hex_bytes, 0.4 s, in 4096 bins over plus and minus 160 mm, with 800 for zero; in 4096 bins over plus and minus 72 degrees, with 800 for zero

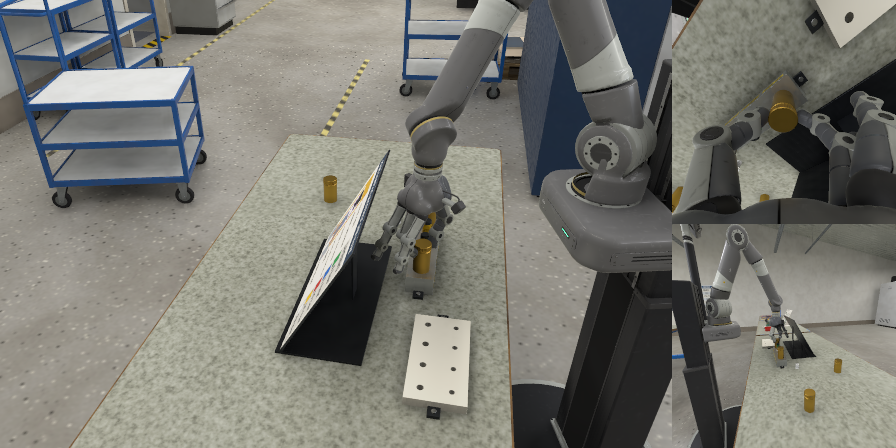R 181 739 1076, 0 100 0, -82 0 -57, 34, tips 0 -31 176, 30 95 176, 0 27 178, -30 107 171. Base. Camera 854, -1 54 84, 100 2 0

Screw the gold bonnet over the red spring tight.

80C8028067FF7FF5CCB3D8007A280580086C7CA8008758078008417D9800800800
